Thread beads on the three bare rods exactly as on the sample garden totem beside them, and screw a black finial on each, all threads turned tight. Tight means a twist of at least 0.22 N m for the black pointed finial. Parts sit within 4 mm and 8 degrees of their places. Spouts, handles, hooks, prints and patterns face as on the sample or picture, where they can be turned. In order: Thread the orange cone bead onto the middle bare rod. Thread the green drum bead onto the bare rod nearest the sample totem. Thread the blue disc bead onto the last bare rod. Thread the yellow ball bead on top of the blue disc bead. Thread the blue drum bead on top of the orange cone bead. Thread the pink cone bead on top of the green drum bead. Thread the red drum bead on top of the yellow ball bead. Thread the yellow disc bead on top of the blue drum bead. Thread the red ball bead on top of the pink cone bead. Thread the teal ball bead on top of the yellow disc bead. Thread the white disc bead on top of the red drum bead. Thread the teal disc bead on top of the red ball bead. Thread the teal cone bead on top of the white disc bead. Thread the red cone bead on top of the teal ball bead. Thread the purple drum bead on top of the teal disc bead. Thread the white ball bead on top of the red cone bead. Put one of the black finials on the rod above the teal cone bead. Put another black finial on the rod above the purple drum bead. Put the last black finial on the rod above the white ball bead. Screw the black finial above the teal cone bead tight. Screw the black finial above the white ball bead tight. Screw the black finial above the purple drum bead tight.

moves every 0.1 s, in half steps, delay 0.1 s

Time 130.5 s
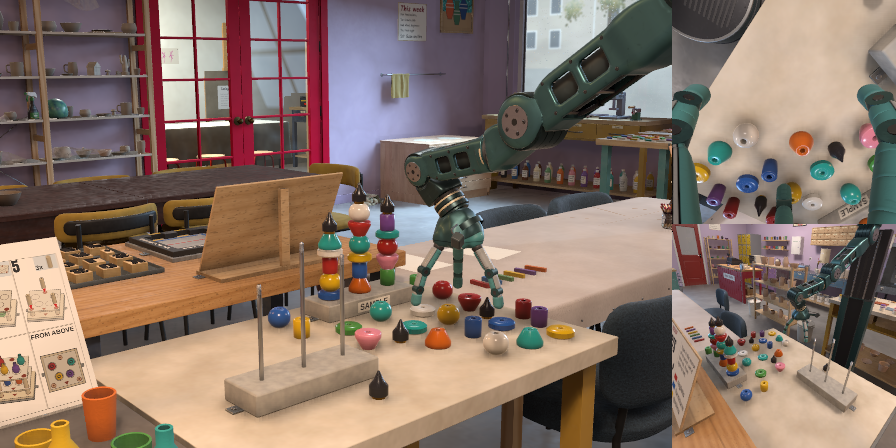C512 R552603606500600500422500562148t500416653i573542653m427542653e576521568

hold
B500500495
B500500484
B500500467
R504500502 B500500451
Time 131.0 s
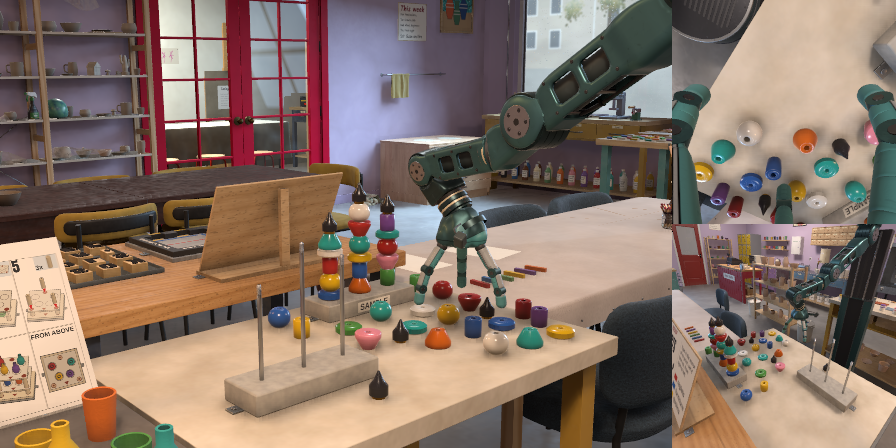C512 R555603608500600500424500565148t500416653i573542653m427542653e577521569

B500500440
B500500433
B500500430
B500500431
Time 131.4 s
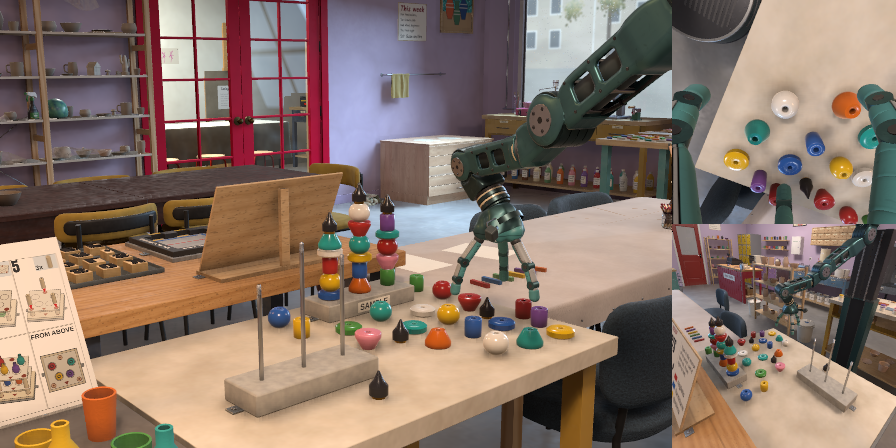C512 R577603621500600500437500577148t500416653i573542653m427542653e590521578

B500500437
B500500446
B500500459
B500500474
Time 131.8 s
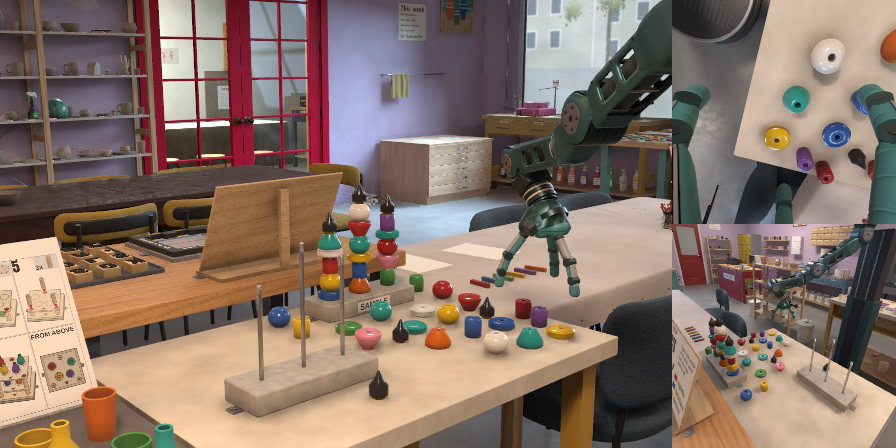C512 R600603629500600500452500588148t500416653i573542653m427542653e606521585

R497500499 B501500490
R495500499 B508500499
B520500502
R498502504 B533500502
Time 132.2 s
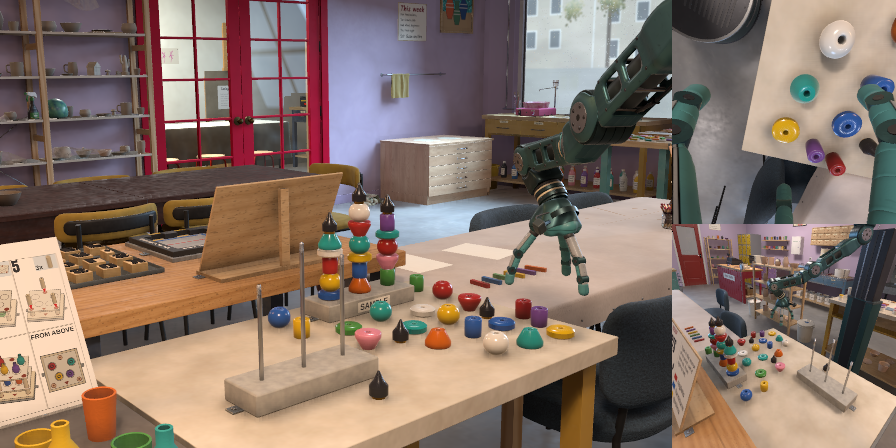C512 R603603631500600500454499589148t500416653i573542653m427542653e609521587

B545500501
B554500501
B561500500
B563500501
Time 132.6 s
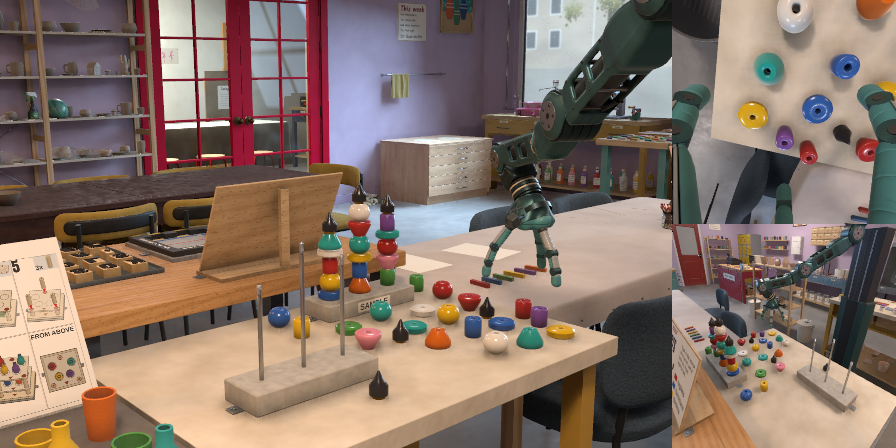C512 R593603650500600500454500589148t500416653i573542653m427542653e601521603

B563500501
B559500501
B553500500
B544500500
